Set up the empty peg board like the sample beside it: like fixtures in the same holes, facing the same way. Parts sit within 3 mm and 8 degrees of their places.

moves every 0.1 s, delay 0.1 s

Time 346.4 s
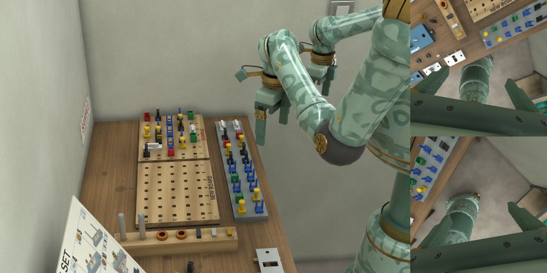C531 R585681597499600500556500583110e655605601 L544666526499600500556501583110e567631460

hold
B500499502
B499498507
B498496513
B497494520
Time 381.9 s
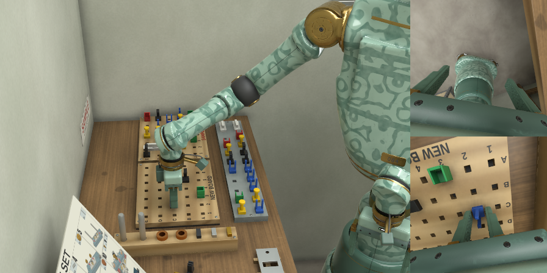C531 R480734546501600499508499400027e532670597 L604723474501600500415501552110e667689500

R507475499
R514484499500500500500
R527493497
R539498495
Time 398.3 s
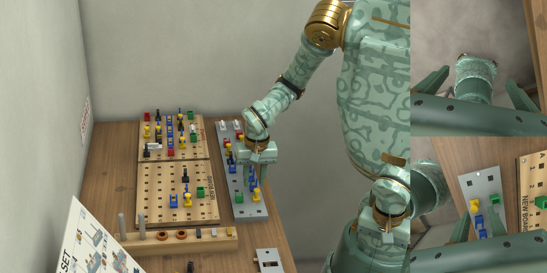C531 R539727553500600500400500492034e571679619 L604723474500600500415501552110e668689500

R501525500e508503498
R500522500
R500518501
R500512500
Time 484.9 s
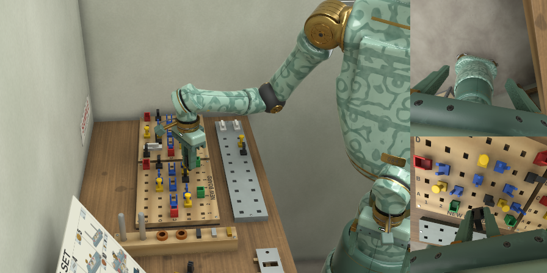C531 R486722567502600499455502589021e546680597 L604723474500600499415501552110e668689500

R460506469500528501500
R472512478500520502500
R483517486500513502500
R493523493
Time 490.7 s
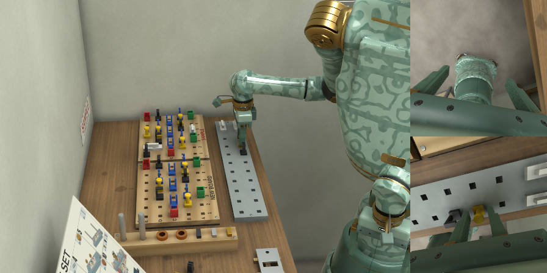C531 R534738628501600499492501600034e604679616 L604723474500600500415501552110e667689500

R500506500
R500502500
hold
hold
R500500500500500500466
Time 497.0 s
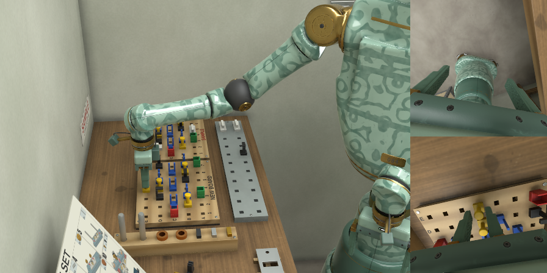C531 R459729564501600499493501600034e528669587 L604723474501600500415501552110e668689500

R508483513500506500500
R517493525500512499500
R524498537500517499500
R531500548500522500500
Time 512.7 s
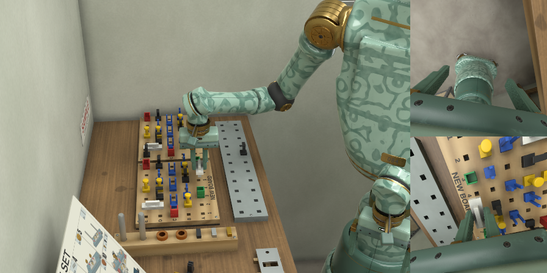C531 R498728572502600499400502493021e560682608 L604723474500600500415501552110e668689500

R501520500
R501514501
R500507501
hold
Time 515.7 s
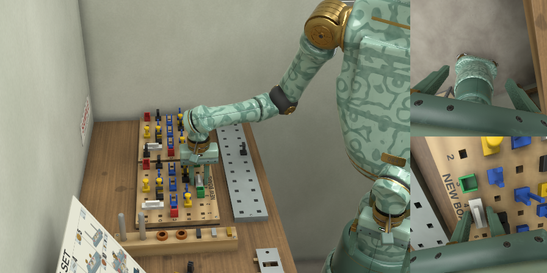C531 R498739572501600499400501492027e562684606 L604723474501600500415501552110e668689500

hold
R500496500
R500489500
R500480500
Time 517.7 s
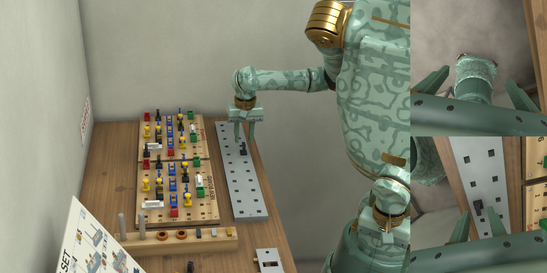C531 R535730616501600499400501493034e607673622 L604723474500600500415501552110e668689500

R500524500
R500519500
R500514500
R500508499
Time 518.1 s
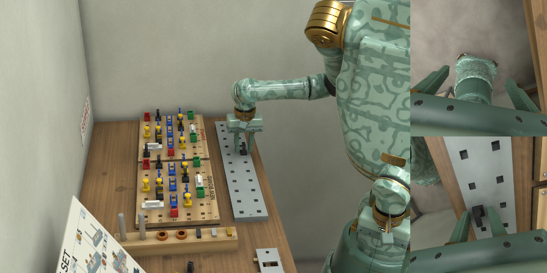C531 R535739616501600499400501493034e606676619 L604723474500600500415501552110e668689500

hold
hold
hold
R501500500500500500466
hold
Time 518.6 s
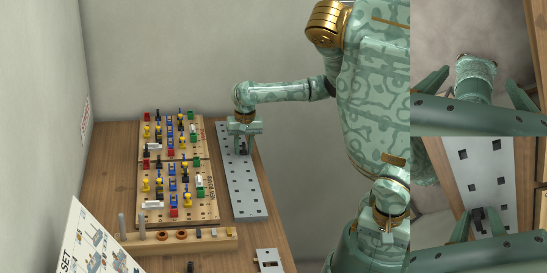C531 R535740616501600499400501493026e606676619 L604723474500600500415501552110e668689500

R500499500
hold
R500497500
R500492500
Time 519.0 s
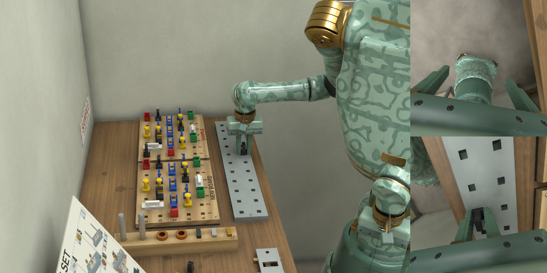C531 R535739616501600499400501493021e606676619 L604723474501600500415501552110e668689500

R500485500
R499476500e500495507
R498470498
R494470494
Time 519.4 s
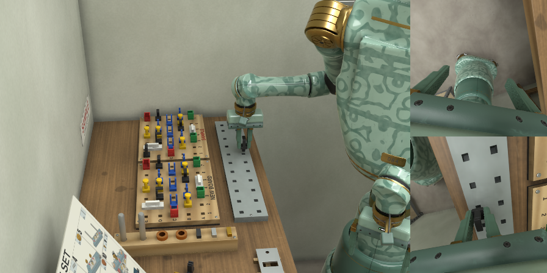C531 R535730615501600499400500493021e606673622 L604723474500600500415501552110e668689500

R487474486
R478481475e470502509
R469489465e459508503
R461495457e448512497
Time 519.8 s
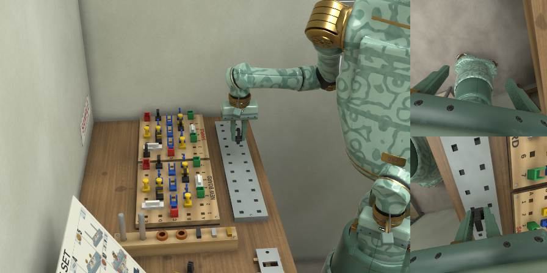C531 R526722606501600499400501493021e595674626 L604723474500600500415501552110e668689500

R458498454e443512491
R456499451e441511485
R456500451e443509479
R457500452e446507474
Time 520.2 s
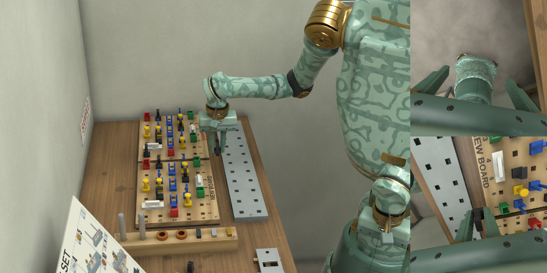C531 R508722586502600500400502493021e570678620 L604723474501600499415501552110e668689500

R457499452e448504469
R456499451e450501463
R456499451e454499459
R457499450e458496455
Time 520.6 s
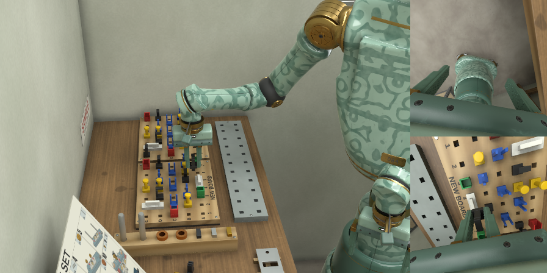C531 R490722565502600500400502492021e548679605 L604723474500600499415501552110e668689500

R457500450e461493452
R456500450e462488449
R459501453e466484450
R463503457e472480453
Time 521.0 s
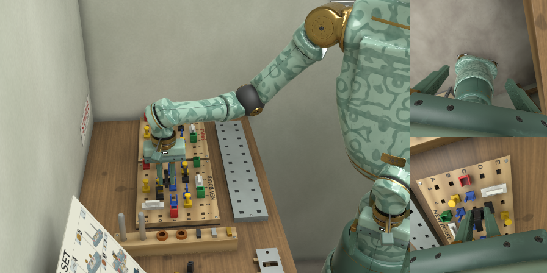C531 R472722545502600500400502493021e532673584 L604723474501600499415501552110e668689500

R470507464
R479514474
R489520485
R496524493
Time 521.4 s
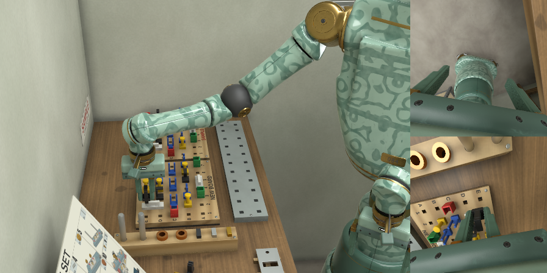C531 R462727534502600500400502493021e524666570 L604723474500600500415501552110e668689500

R500522497
R501516498
R501509499
R501504500
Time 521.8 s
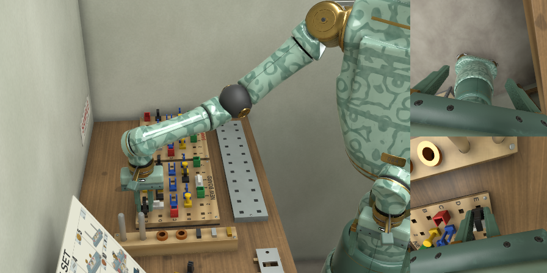C531 R462734534501600500400501492021e524665568 L604723474501600500415501552110e668689500

hold
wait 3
R501501500
R501502500
R501503500
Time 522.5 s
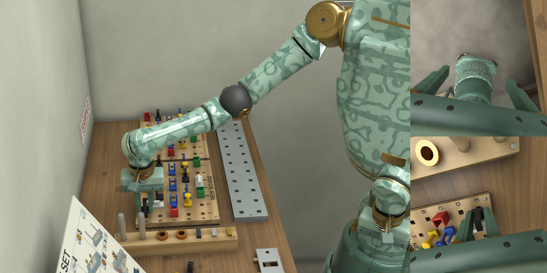C531 R462734534501600499400501492021e524665568 L604723474501600500415501552110e668689500

R500503500
R501503500
R501503500
R501504500
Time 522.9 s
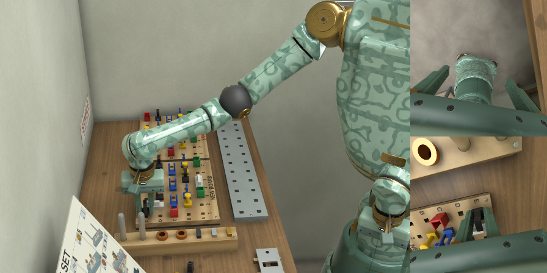C531 R462736534501600499400501492021e524665568 L604723474500600500415501552110e668689500

R501506500
R501506500
R500505500
R500504500
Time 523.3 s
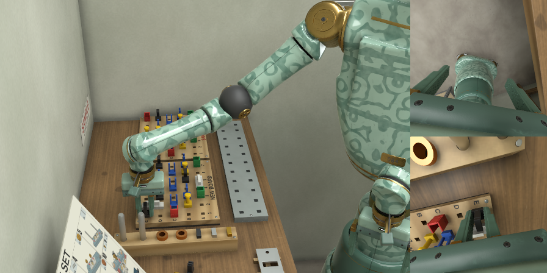C531 R462738534501600499400501492021e524665566 L604723474501600500415501552110e668689500

R500502500
hold
hold
R501501500500500500510
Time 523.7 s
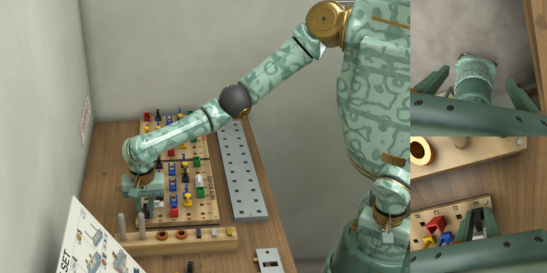C531 R462739534501600499400501492021e524664566 L604723474500600500415501552110e668689500

R501501500500500500506
hold
hold
R500496500
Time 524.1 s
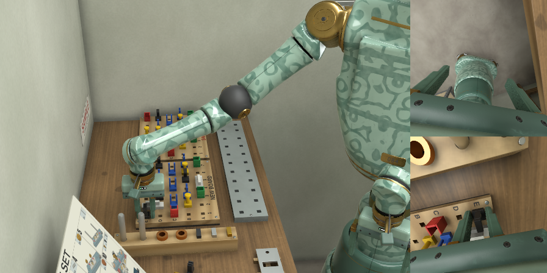C531 R462739534501600499400501492027e524665566 L604723474501600500415501552110e668689500

R500490500
R500480501
R500468501
R500457500500500500540
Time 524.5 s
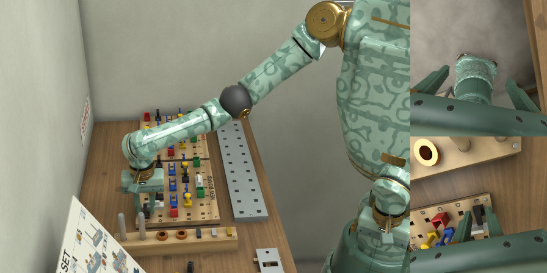C531 R462731533501600499400501492027e524666569 L604723474501600500415501552110e668689500

R500450500500500500540
R500449500500500500540
R500455500500500500540
R500463500500500500538
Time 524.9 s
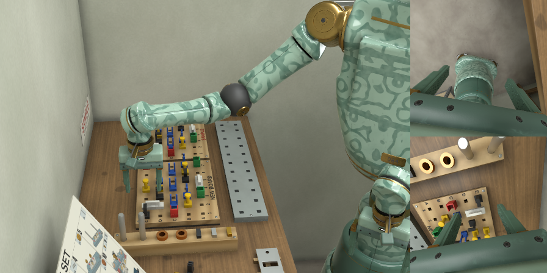C531 R462711533500600499400500492101e524665571 L604723474501600500415501552110e668689500

R500475500
R500486500
R500494500
hold
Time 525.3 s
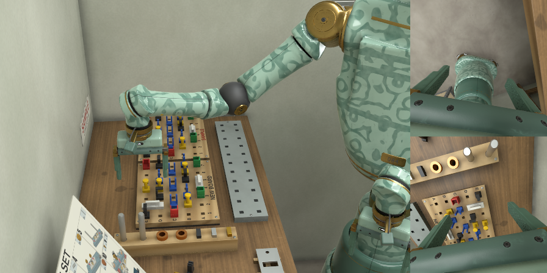C531 R462704533500600499400500492110e523664570 L604723474501600500415501552110e668689500

hold
hold
hold
hold
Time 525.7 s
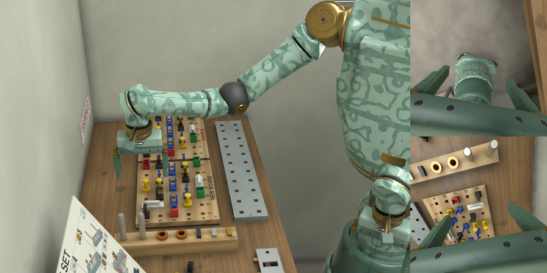C531 R462704533501600499400501492110e523664570 L604723474501600500415501552110e668689500

hold
hold
hold
hold
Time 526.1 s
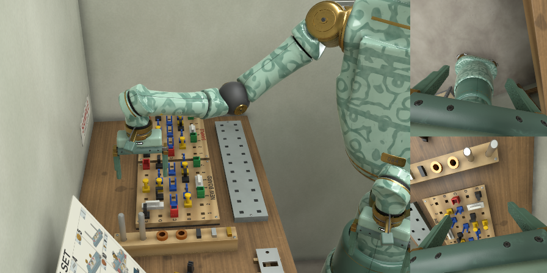C531 R462704533501600499400501492110e523664570 L604723474501600500415501552110e668689500

done
